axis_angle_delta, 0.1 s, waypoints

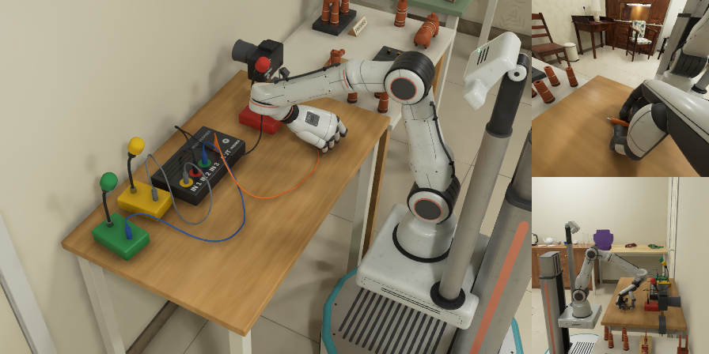R 446 -141 -1, 9 -49 -87, -98 -19 0, 9, tips 25 45 155, 25 88 156, 8 62 106, -14 57 94, -30 56 85. Base. Camera -146 1281 1266, 35 -64 -69, -88 -48 0

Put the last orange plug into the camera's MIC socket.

position: 0.0 0.1 -0.3; rotation: 0.40 -0.61 0.68 0.6; gripper: 0.8; thumb: 0.0 0.0 0.0; index: 0.0 0.0 0.0; middle: 0.0 0.0 0.0; ring: 0.0 0.0 0.0; little: 0.0 0.0 0.1
base: 0.0 0.0 0.0
